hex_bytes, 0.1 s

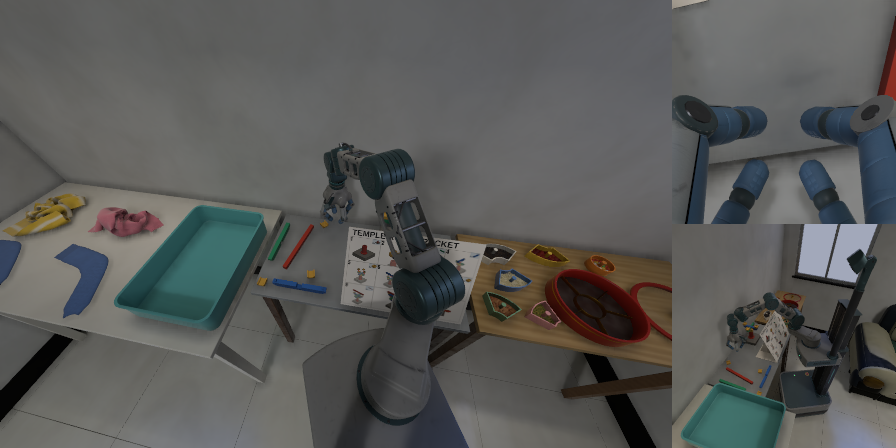R 7 675 658, 2 100 0, -41 1 91, 43, tips 0 -31 158, 30 0 158, 0 31 157, -31 0 158. Base. Head -15 48. Camera 1552, 0 74 67, 100 0 0

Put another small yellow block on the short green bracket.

85B8EF89D7F97F9786BC1800800800800800800800800800800800800800800800800800
